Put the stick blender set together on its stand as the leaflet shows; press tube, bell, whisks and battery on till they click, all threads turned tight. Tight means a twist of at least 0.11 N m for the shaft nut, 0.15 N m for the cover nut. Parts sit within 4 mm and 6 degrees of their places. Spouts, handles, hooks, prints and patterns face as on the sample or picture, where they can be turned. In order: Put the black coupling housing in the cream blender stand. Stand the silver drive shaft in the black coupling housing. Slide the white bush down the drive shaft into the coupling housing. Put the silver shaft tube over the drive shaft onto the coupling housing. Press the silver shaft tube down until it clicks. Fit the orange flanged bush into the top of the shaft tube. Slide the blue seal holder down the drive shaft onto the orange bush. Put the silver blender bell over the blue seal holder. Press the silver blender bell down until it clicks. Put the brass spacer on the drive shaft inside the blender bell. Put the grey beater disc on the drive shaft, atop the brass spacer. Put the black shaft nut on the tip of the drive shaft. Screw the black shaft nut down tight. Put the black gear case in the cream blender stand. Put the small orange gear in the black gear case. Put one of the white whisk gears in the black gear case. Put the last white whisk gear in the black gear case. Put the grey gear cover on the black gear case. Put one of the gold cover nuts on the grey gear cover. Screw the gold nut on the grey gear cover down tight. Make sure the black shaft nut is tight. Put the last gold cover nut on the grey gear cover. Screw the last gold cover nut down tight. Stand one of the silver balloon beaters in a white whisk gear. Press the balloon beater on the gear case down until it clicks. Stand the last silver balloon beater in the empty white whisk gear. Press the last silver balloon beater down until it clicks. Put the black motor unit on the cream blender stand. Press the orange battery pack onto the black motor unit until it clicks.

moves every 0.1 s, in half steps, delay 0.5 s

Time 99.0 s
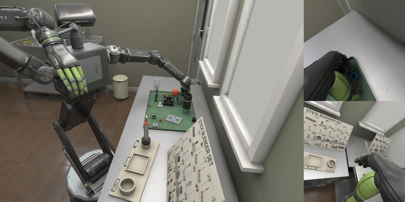C531 R432570392499600500577501436096t515488623i521606624m504606625r487607622l472604602e336524411 L580681573517599497487499401009t517471606i518437607m506456571r490460563l479461557e506597576

L497494500
L497486500
L499480501r500499499
L497474500
L496466499m500500501r499500500
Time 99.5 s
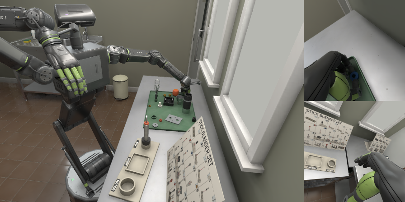C531 R432570392499600500577501436096t515488623i521606624m504606625r487607622l472604602e336524411 L580681572517599497487499401008t517470606i518437607m506456568r490459560l479460555e506597576

L493460493500502500500l500500501
L479452468500506500500
L462446442499512499500
L452444427499516499500
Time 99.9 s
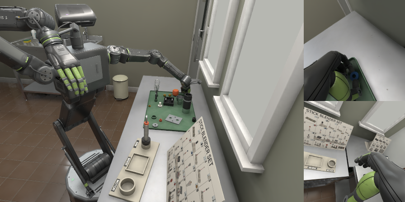C531 R433570392499600500577501436096t515488623i521606624m504606625r487607622l472604602e336524411 L580678573516599497487499401008t517470606i518437608m506456567r490458559l479460554e506596577

L449448421500518500500
L447454417500520500500
L446456415499522501500
L449458418499522501500t500499499l501500500
